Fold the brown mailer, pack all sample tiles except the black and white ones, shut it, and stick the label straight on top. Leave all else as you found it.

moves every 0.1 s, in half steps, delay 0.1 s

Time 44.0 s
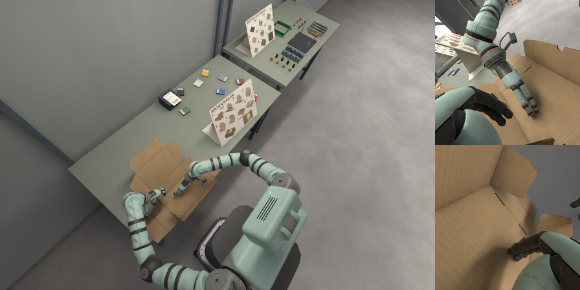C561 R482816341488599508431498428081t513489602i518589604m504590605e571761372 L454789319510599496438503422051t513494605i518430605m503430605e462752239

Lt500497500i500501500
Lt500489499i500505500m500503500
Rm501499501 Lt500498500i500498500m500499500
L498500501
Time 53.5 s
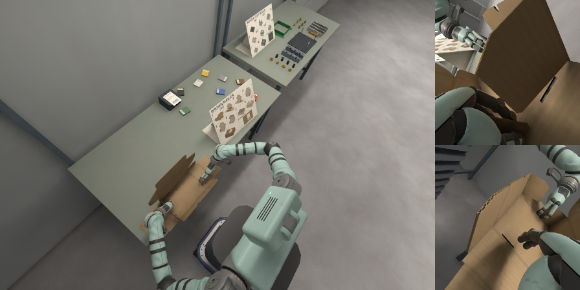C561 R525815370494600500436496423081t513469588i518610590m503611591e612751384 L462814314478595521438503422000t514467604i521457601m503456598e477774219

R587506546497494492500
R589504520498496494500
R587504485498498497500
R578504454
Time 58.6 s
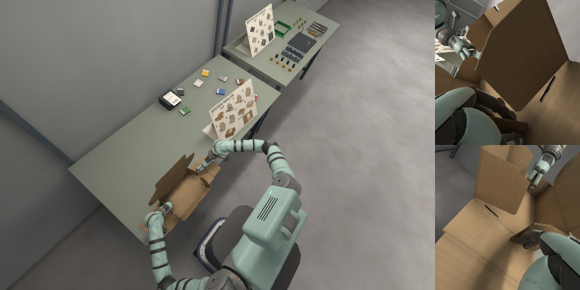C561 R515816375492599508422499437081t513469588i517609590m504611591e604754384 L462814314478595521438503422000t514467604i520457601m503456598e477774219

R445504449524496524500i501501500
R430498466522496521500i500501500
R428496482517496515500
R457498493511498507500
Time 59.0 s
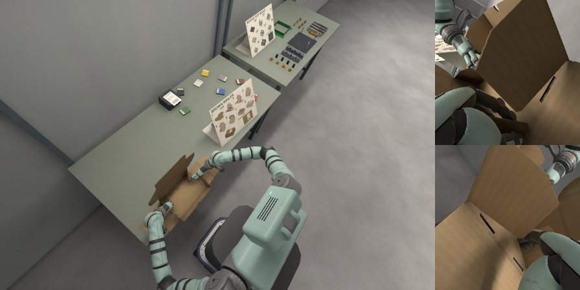C561 R501817367475594522425496434081t513469588i518610590m504610591e597761379 L462814314478595521438503422000t514467604i520457601m503456598e477774220

R486498498m500502499
R497496500501500502500
hold
R506498501499500498500m499501500
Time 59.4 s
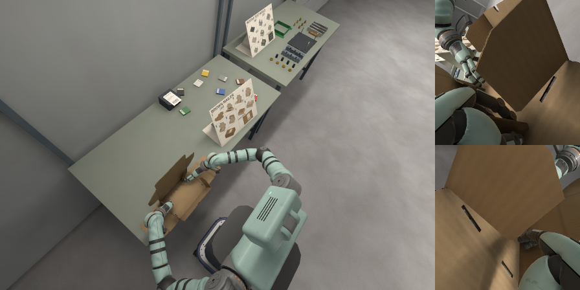C561 R498817366473593525426497433081t513469588i518610590m504611591e596761379 L462814314478595521438503422000t514467604i520457601m503456597e477774219

R538498506492502493500
R570498512485504487500
R572498528480504480500m499500500
R558488541477502477500
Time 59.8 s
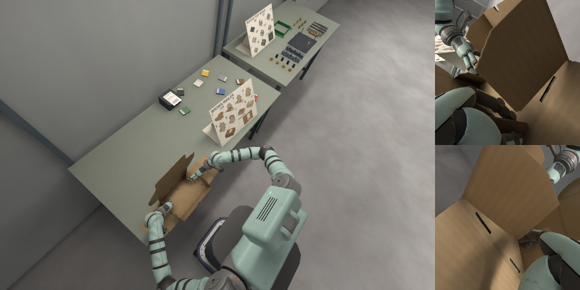C561 R508817368480596518424497435081t513469588i518610590m504612591e604757382 L462814314478595521438503422000t514467604i520457601m503456598e477774220

R537458535481502482500m500499500
R522428518489502489500
R508410501495498494500
R493406488498496497500
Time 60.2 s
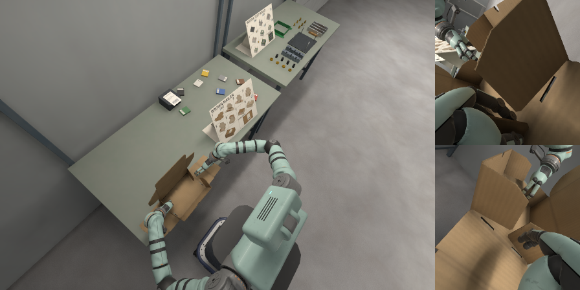C561 R516806374491599508423498436081t513469588i518610590m503611591e607746388 L462814314478595521438503422000t514467604i520457601m503456598e477774219

R462436464498490497500
R432474442499482496500
R418492434499478496500
R421496437500478497500
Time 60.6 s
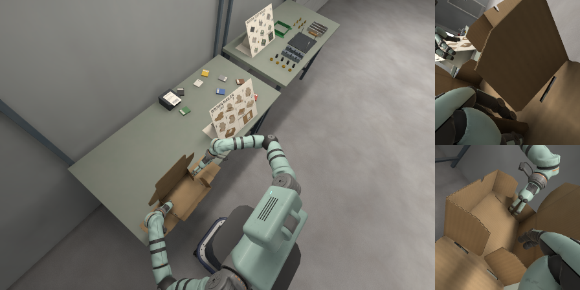C561 R506796365493600506430499429081t513469588i518610590m503610591e592745388 L462814314478595521438503422000t514467604i520457601m503456597e477774220

R452498461
hold
hold
hold
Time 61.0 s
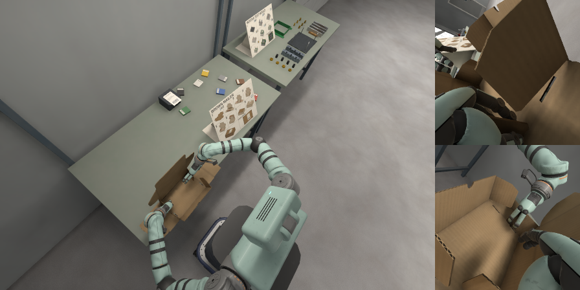C561 R497796358493600505435500424081t513469588i518610590m503611591e585746386 L462814314478595521438503422000t514467604i520457601m503456597e477774219

hold
hold
R499498498500498500500e499516493
Re501540482
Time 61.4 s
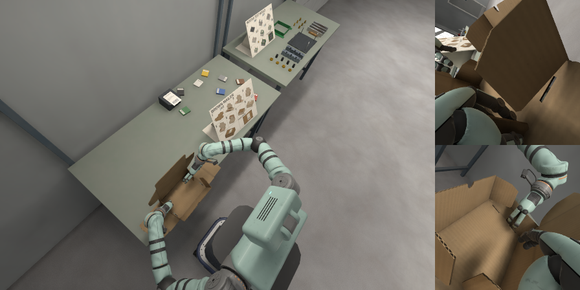C561 R497796358493600505436500423081t513469588i518610590m503611591e585747385 L462814314478595521438503422000t514467604i520457601m503456598e477774219

Re502556473
Re500560467
Re497560460
Re495548464
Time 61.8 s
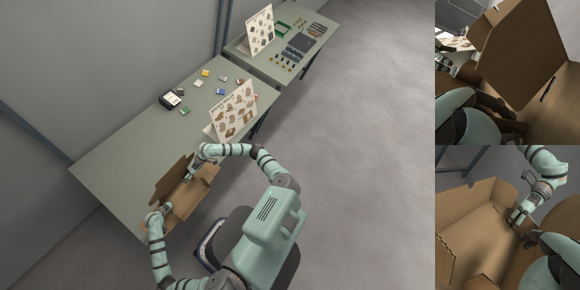C561 R497796359493600505436499423081t513469588i518610590m503611591e585760378 L462814314478595521438503422000t514467604i520457601m503456598e477774219

hold
hold
R499502498t500500501i500499501m500500501
R494530502t500502503 L498506497499498498500
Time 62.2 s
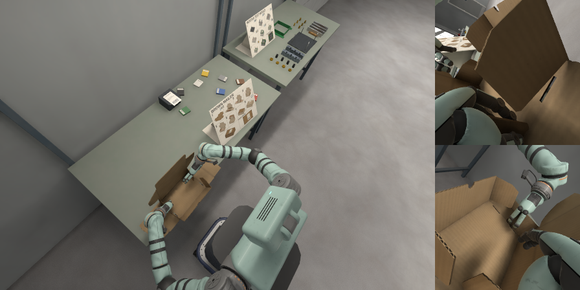C561 R497796358493600505436499423081t513469589i518610590m503611591e584763376 L462814314478595521438503422000t514467604i520457601m503456598e477774219

R488558507t500505505i500496503m500498502 L498498497498496497500
R486570508500498500500t500502502i500497502m500497502 L499494498
R488568507t500503502i500497502 L499490498500498497500
R495550504t500509506i500493504m500495502 L500490497500498497500
